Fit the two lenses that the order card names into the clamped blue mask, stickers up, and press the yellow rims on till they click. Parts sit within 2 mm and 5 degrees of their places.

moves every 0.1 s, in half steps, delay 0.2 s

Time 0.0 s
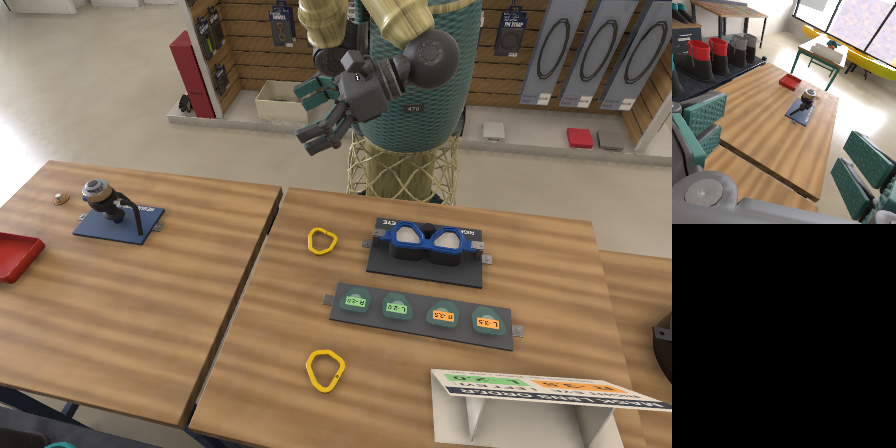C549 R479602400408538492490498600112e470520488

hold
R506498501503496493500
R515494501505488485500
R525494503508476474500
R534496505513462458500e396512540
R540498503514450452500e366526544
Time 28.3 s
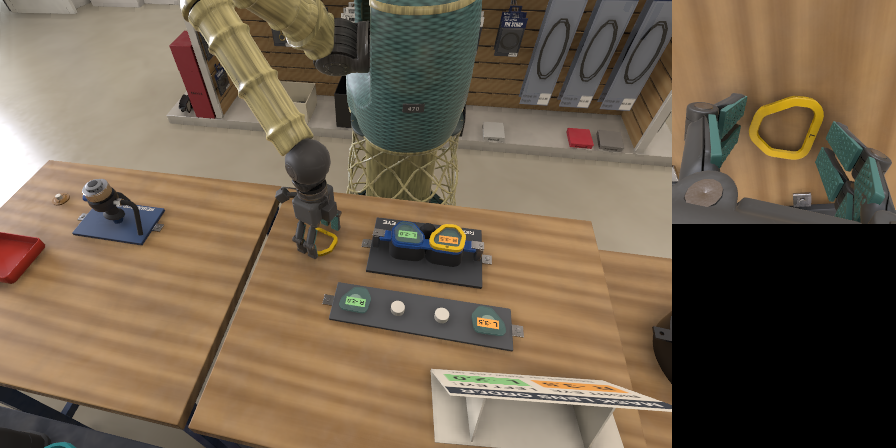C549 R478685402500600500554500584084e423549474

R502502502
hold
R500500500
R500498500500500500475
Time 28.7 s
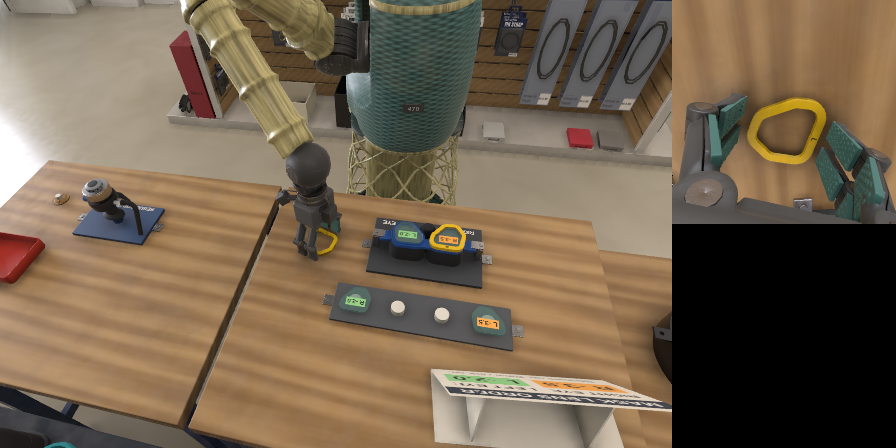C549 R479686402500600500554500584084e423549473

hold
hold
hold
hold
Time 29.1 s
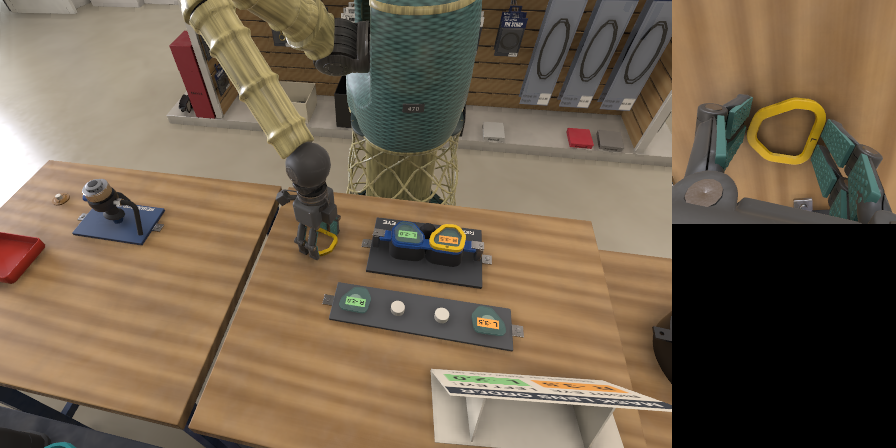C549 R479686402500600500554500584070e423549473

hold
R502488500500506500500
R504474499500518500500
R508458500500540502500e523470519
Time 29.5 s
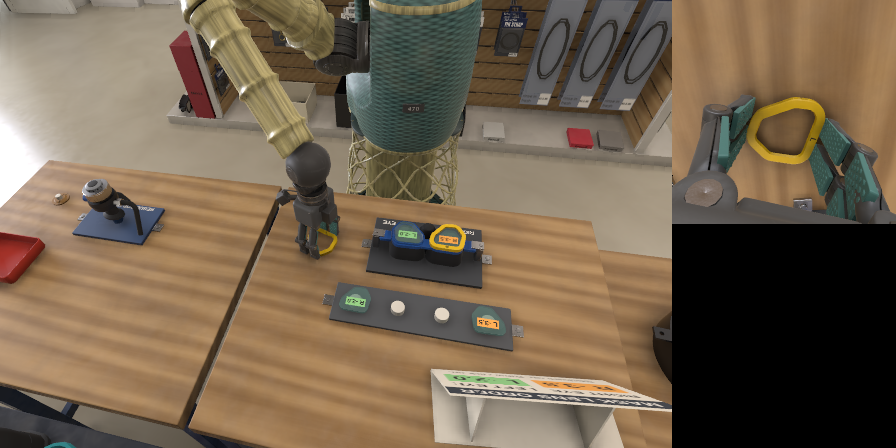C549 R479685402500600500556500583069e423548474

R516450498500560502500
R526450496500570500500
R532454495500572500500
R536460494500572502500e574452510
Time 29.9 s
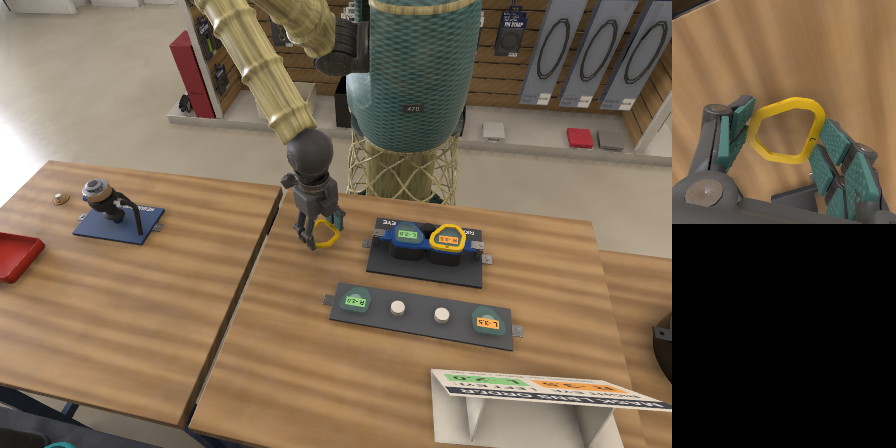C549 R482675401500600500584500555069e432540478

R542464495500572502500
R546470494500572500500
R550474493500572500500
R550478493500572500500
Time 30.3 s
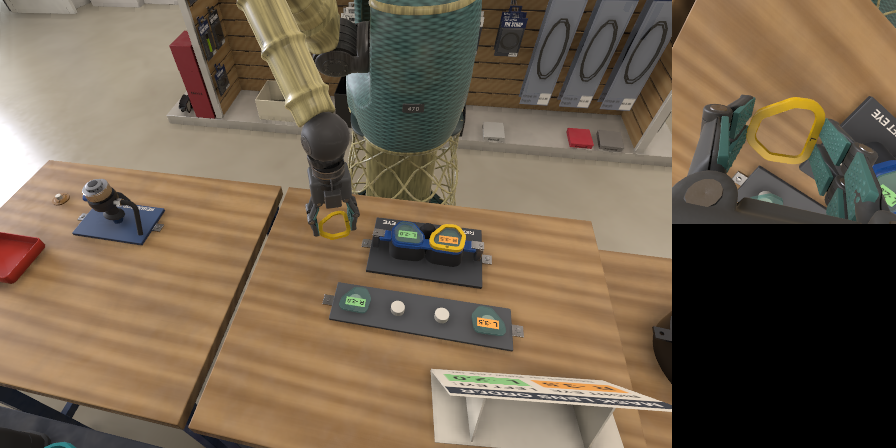C549 R491667400500600500600500502069e450529480

R552482493500572500500e590474500
R554486492500572500500e590480500
R554490492500570500500e595484501
R554492492500570500500e597486503
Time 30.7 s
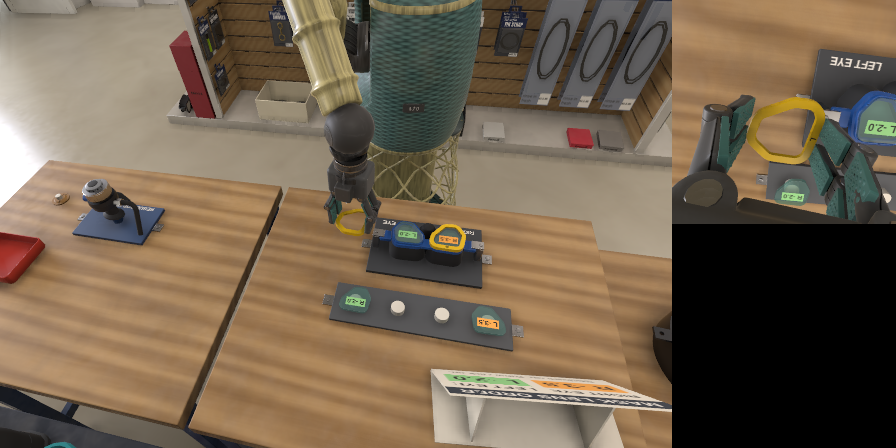C549 R502663398500600500586500449069e471523480

R554494492500572500500e599490502
R554498492500572500500e599494502
R556502494500572500500e599500502
R556504492500572500500e599504502
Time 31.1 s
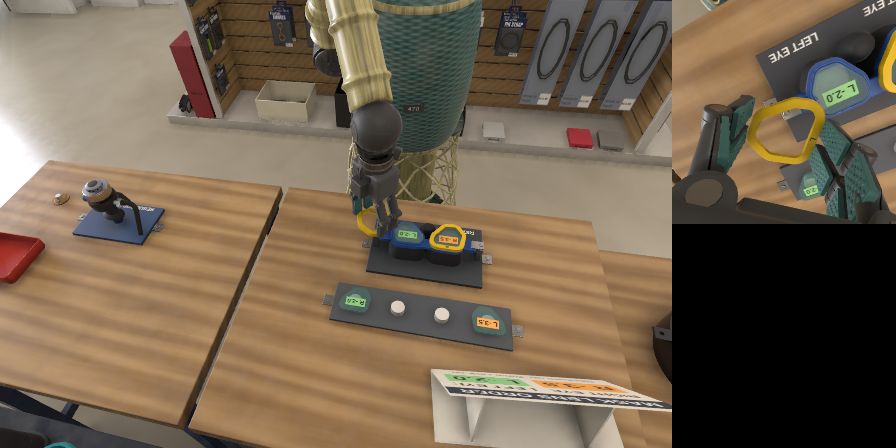C549 R514662397500600500547500412069e493521481

R554506492500570500500e599510502
R548512493500564502500e582512500
R540516495498556502500e545512492
R526518496498534500500e510508488
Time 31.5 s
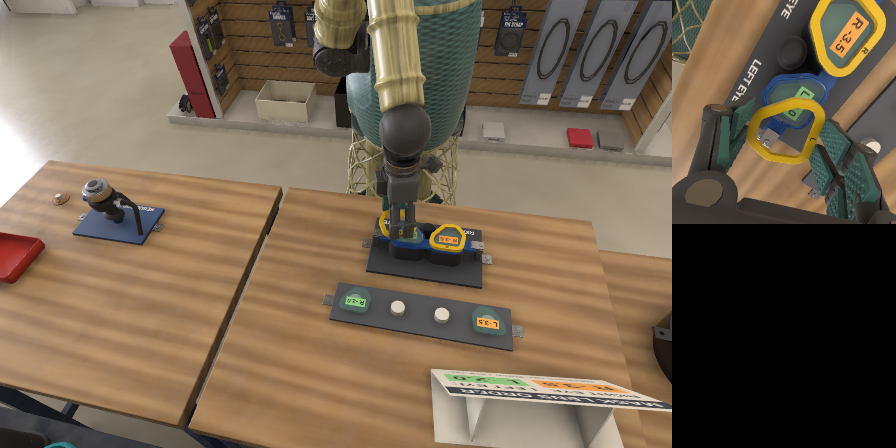C549 R525664395500600501497501400069e514523481

R512514497500514498500e491506486
R504508499e488502490
hold
hold
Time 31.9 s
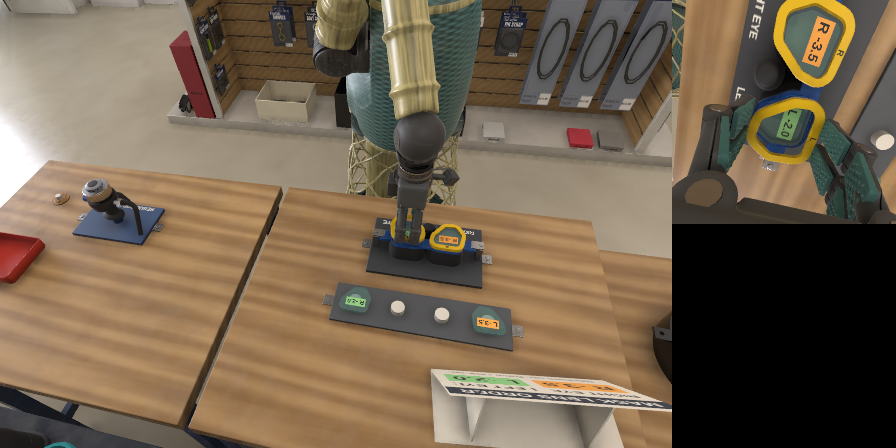C549 R529667394500600500481500402069e515524479

hold
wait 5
R502508502
R505516503500498500500
R502516502
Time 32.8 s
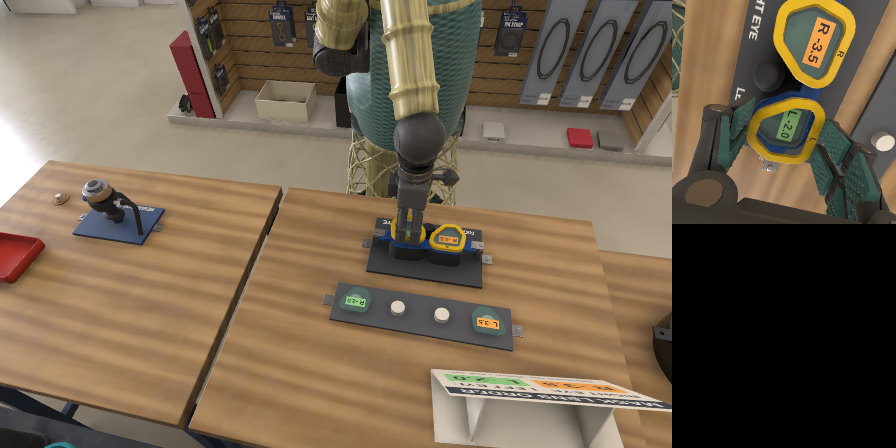C549 R529668395500600500481500402069e515525478

R500512500
R500510500
R500510502
R500514500
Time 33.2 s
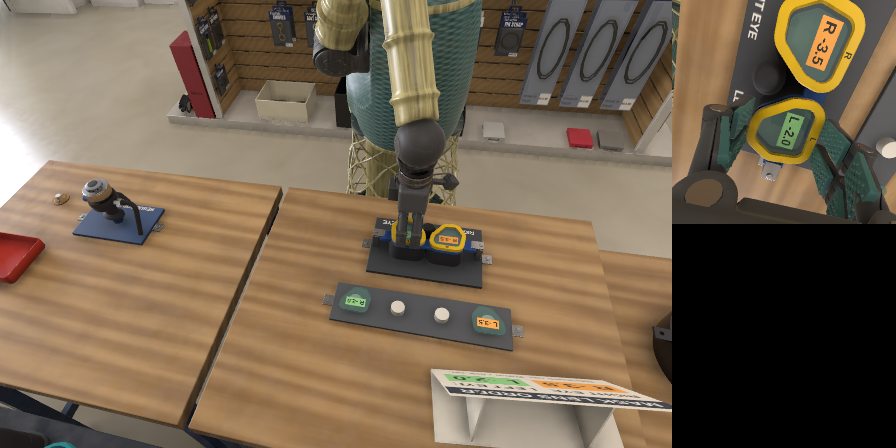C549 R530671395500600500482500402069e515526476

R500522500
R500530500
R500538500
hold
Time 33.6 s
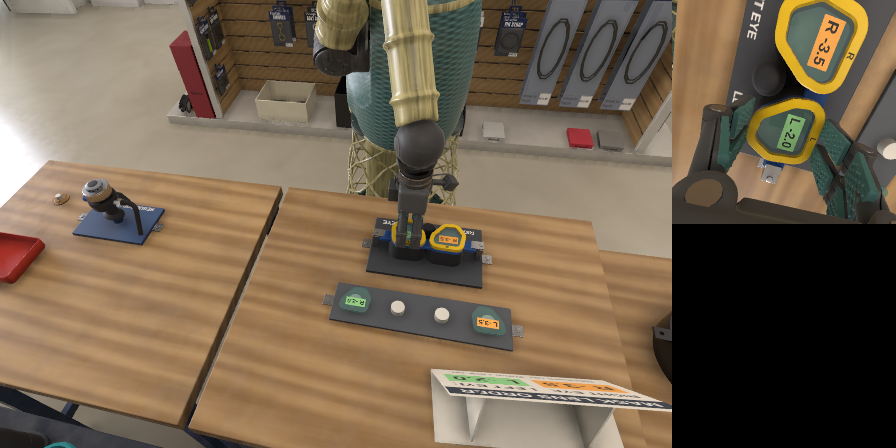C549 R530671395500600499482499402070e516526476

R500538498
hold
hold
R500522498
R500508498
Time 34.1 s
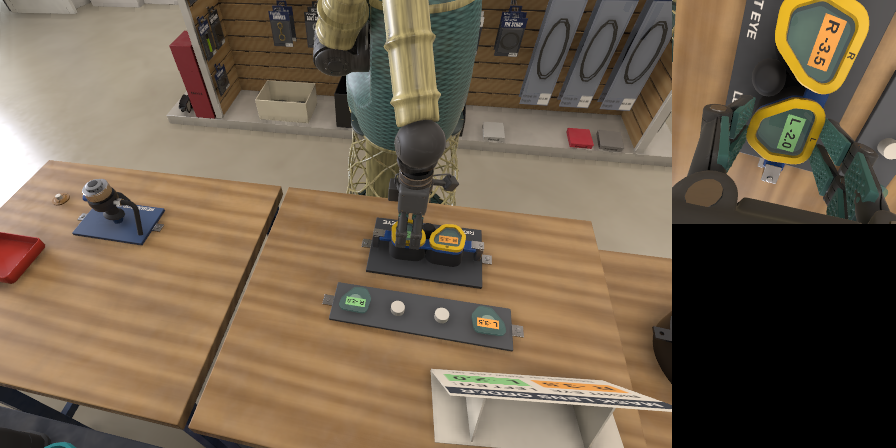C549 R530671395499600499482499402070e516526476

R500500498
R500498498
R500496498
hold
